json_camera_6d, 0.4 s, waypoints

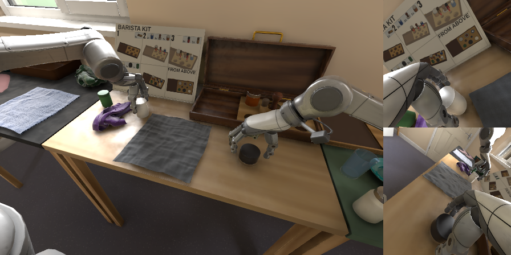R 174 71 511, 1 74 67, -93 -24 27, 75, tips 11 5 134, 26 97 135, 7 97 135, -11 43 71. L -200 -93 673, 0 75 67, -15 66 -74, 69, tips 12 -8 134, 26 -94 136, 7 -94 136, -11 -43 71. Base. Head 17 41. Camera 431, 0 -75 -66
{"right": {"position": [0.174, 0.071, 0.511], "rotation": [-0.361, 0.624, -0.693, -0.932, -0.236, 0.273], "gripper": 0.075, "thumb": [0.011, 0.005, 0.134], "index": [0.026, 0.097, 0.135], "middle": [0.007, 0.097, 0.135], "ring": [-0.011, 0.043, 0.071]}, "left": {"position": [-0.200, -0.093, 0.673], "rotation": [0.989, 0.103, -0.110, -0.150, 0.657, -0.739], "gripper": 0.069, "thumb": [0.012, -0.008, 0.134], "index": [0.026, -0.094, 0.136], "middle": [0.007, -0.094, 0.136], "ring": [-0.011, -0.043, 0.071]}, "base": [0.000, 0.000, 0.000], "head": [0.299, 0.722]}

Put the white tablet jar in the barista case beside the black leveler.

{"right": {"position": [0.174, 0.071, 0.511], "rotation": [-0.361, 0.624, -0.693, -0.933, -0.236, 0.273], "gripper": 0.067, "thumb": [0.012, 0.009, 0.134], "index": [0.026, 0.092, 0.135], "middle": [0.007, 0.092, 0.135], "ring": [-0.011, 0.043, 0.072]}, "left": {"position": [-0.200, -0.093, 0.673], "rotation": [0.989, 0.102, -0.110, -0.150, 0.657, -0.739], "gripper": 0.063, "thumb": [0.012, -0.011, 0.134], "index": [0.026, -0.092, 0.136], "middle": [0.007, -0.088, 0.136], "ring": [-0.011, -0.044, 0.071]}, "base": [0.000, 0.000, 0.000], "head": [0.298, 0.722]}
